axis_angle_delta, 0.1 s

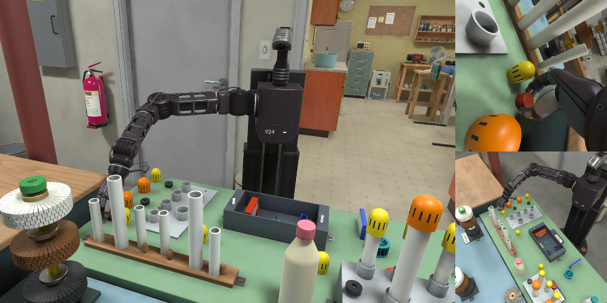R 496 -533 909, 4 -26 -97, 99 13 0, 30, tips 13 16 105, 20 58 105, 6 59 105, -9 34 56, -18 33 50. Base. Camera 1281 -122 1451, -93 -6 -37, -8 100 3

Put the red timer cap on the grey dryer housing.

position: -0.1 0.5 2.1; rotation: 0.07 0.03 1.00 1.0; gripper: 1.3; thumb: 0.1 1.3 -0.3; index: -0.1 -0.4 -0.1; middle: -0.1 -0.5 -0.2; ring: 0.0 0.0 -0.3; little: 0.1 0.0 -0.2
base: 0.0 0.0 0.0
